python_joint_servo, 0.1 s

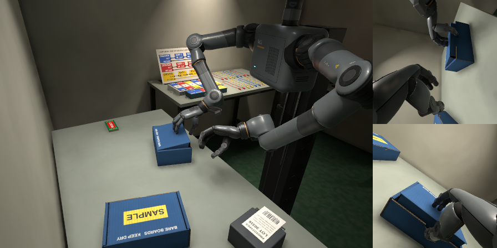R joints 74 42 -120 119 1 -78 131, 474 -41 104, 26 -2 -97, 97 0 26, 57, tips 16 12 124, 27 84 125, 6 86 125, -16 83 121. L joints 49 85 -111 127 -58 -53 90, 435 202 153, 68 22 -70, -57 76 -31, 40, tips 17 -18 124, 26 -74 125, 6 -75 125, -15 -75 121. Torso joints 742. Base. Camera 703 889 644, -22 -86 -46, -97 23 3
right.servo_j([1.284, 0.739, -2.099, 2.070, 0.025, -1.369, 2.280])
right.gripper.move(0.057)
right.move_thumb(0.016, 0.012, 0.124)
right.move_index(0.027, 0.084, 0.125)
right.move_middle(0.006, 0.086, 0.125)
right.move_ring(-0.016, 0.083, 0.121)
left.servo_j([0.847, 1.482, -1.930, 2.219, -1.020, -0.932, 1.579])
left.gripper.move(0.040)
left.move_thumb(0.017, -0.018, 0.124)
left.move_index(0.026, -0.074, 0.125)
left.move_middle(0.006, -0.075, 0.125)
left.move_ring(-0.015, -0.075, 0.121)
torso.move(0.742)
base.move(0.000, 0.000, 0.000)

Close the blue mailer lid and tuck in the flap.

right.servo_j([1.278, 0.744, -2.084, 2.064, 0.080, -1.314, 2.255])
right.gripper.move(0.069)
right.move_thumb(0.017, 0.005, 0.124)
right.move_index(0.028, 0.091, 0.124)
right.move_middle(0.006, 0.091, 0.124)
right.move_ring(-0.017, 0.088, 0.121)
left.servo_j([0.781, 1.522, -1.930, 2.220, -1.097, -1.007, 1.695])
